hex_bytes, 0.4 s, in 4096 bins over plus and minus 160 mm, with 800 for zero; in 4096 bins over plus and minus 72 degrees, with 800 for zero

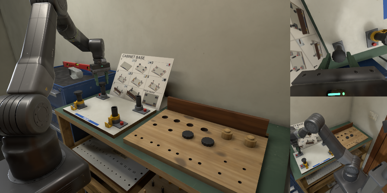R -277 322 1051, 0 100 0, -82 0 -58, 52. Base. Camera 443, -1 37 93, 100 4 0

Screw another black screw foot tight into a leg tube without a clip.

8037F97FD8058042D0871800800800
